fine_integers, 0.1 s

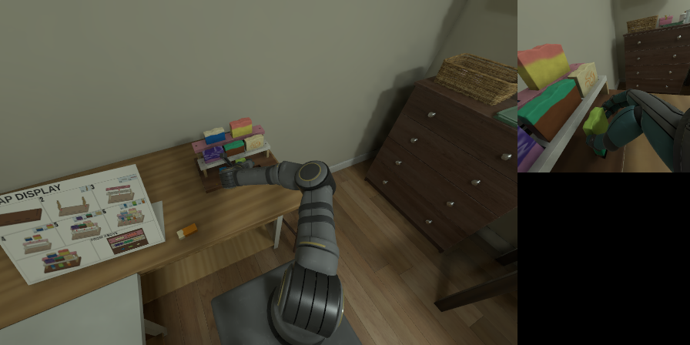R 650 -78 56, 79 5 -61, 0 -100 -9, 40, tips 13 13 104, 19 66 105, 5 66 105. Base. Camera 12 126 735, 61 -28 -74, -41 -91 0
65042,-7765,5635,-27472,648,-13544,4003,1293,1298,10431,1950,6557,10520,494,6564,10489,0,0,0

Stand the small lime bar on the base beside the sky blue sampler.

65139,-7782,5096,-27473,645,-13543,2508,1393,2846,10146,1892,5750,10418,474,5871,10311,-11,3,0
